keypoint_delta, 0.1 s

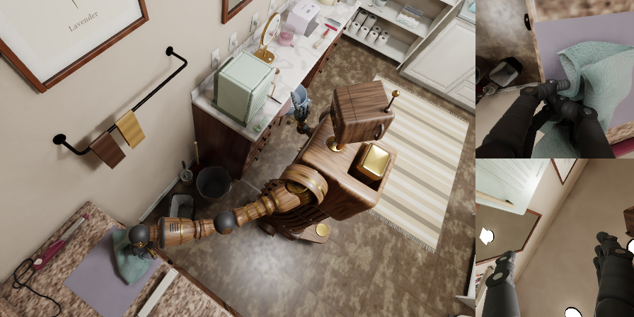R 450 1048 862, -41 -90 17, 29 -31 -91, 126, tips 0 -75 145, 23 74 147, 0 74 147, -23 74 147. L -318 1216 87, -16 98 -15, -69 -22 -69, 0, tips 0 -3 140, 23 13 139, 0 -14 150, -23 9 141. Camera 2105, 9 90 42, 99 -10 0

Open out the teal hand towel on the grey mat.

R501500500t500500500i500500500m500500500r500500500 L503495504496499496496500496t500489493i500497503m500524490r500501500
